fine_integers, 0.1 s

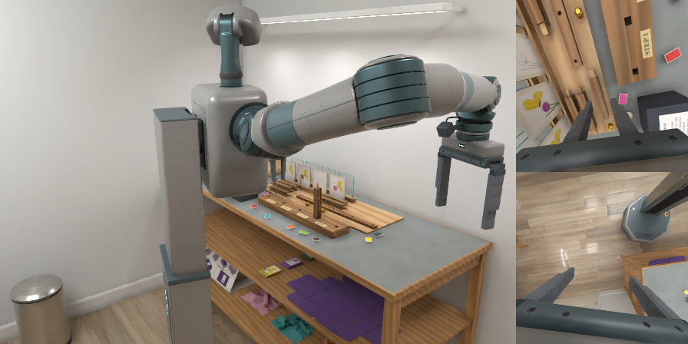R 444 -498 400, 0 0 -100, 0 100 0, 128. L 471 746 95, 7 15 -99, -97 -20 -10, 44. Base. Camera -255 -1205 774, 29 91 -30, 95 -31 -2
44377,-49813,39951,-17,31400,-70,12800,47099,74564,9503,-23206,18728,619,4374,0,0,0

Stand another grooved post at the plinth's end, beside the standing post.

44403,-49808,39939,-17,31405,-56,12800,46809,78911,6888,-25000,18426,114,4374,1,0,3
